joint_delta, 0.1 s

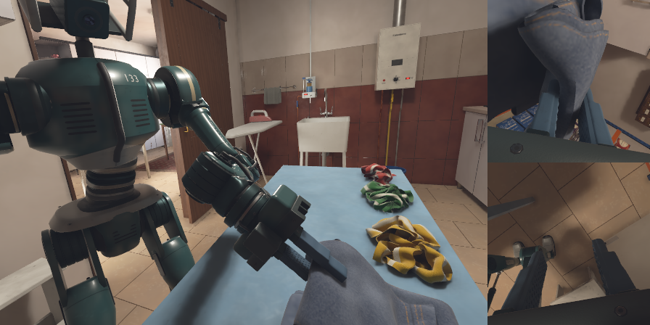R joints 66 89 -58 123 -88 93 -146, 349 -386 1020, 8 0 -100, 1 -100 0, 49. L joints 45 5 -51 85 -13 -90 155, 613 78 942, 75 29 -59, 55 21 81, 19. Torso joints 415. Base. Camera 737 -176 1172, -70 66 -25, 70 71 -8

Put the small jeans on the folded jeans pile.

R500500500500499499500500 L473495501507487501506491 B500500500
